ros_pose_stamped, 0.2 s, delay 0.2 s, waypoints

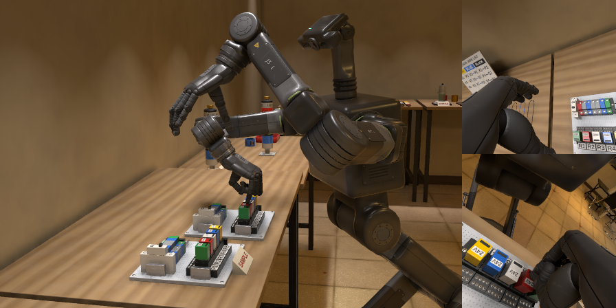R 317 5 92, -1 0 -100, -89 45 1, 0, tips 21 43 80, 18 44 123, 6 44 75, -10 40 66, -22 39 60. L 483 233 339, 0 0 -100, -100 0 0, 96, tips 15 12 123, 21 -106 124, 4 -106 125, -13 -107 122, -28 -104 102. Base. Camera 689 1307 502, -24 -95 -20, -97 25 -3
right_pose: {position: {x: 0.3165, y: 0.0048, z: 0.0920}, orientation: {x: 0.526, y: -0.850, z: 0.000, w: 0.005}}
right_gripper: {position: 0.0000}
right_thumb: {thumb_x: 0.0210, thumb_y: 0.0434, thumb_z: 0.0804}
right_index: {index_x: 0.0180, index_y: 0.0438, index_z: 0.1231}
right_middle: {middle_x: 0.0059, middle_y: 0.0436, middle_z: 0.0746}
right_ring: {ring_x: -0.0097, ring_y: 0.0399, ring_z: 0.0664}
right_little: {little_x: -0.0221, little_y: 0.0387, little_z: 0.0598}
left_pose: {position: {x: 0.4828, y: 0.2328, z: 0.3386}, orientation: {x: 0.707, y: -0.707, z: 0.002, w: 0.000}}
left_gripper: {position: 0.0960}
left_thumb: {thumb_x: 0.0151, thumb_y: 0.0120, thumb_z: 0.1231}
left_index: {index_x: 0.0211, index_y: -0.1057, index_z: 0.1242}
left_middle: {middle_x: 0.0040, middle_y: -0.1062, middle_z: 0.1253}
left_ring: {ring_x: -0.0125, ring_y: -0.1069, ring_z: 0.1215}
left_little: {little_x: -0.0281, little_y: -0.1044, little_z: 0.1022}
base: {forward: 0.0000, left: 0.0000, turn_left: 0.000}

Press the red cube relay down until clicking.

right_pose: {position: {x: 0.3219, y: 0.0035, z: 0.0757}, orientation: {x: 0.525, y: -0.851, z: 0.000, w: 0.003}}
right_thumb: {thumb_x: 0.0217, thumb_y: 0.0449, thumb_z: 0.0805}
right_index: {index_x: 0.0168, index_y: 0.0500, index_z: 0.1254}
right_middle: {middle_x: 0.0067, middle_y: 0.0436, middle_z: 0.0749}
right_ring: {ring_x: -0.0098, ring_y: 0.0396, ring_z: 0.0668}
right_little: {little_x: -0.0219, little_y: 0.0383, little_z: 0.0599}
left_pose: {position: {x: 0.4845, y: 0.2326, z: 0.3377}, orientation: {x: 0.707, y: -0.707, z: 0.000, w: 0.001}}
base: {forward: 0.0004, left: 0.0005, turn_left: 0.000}
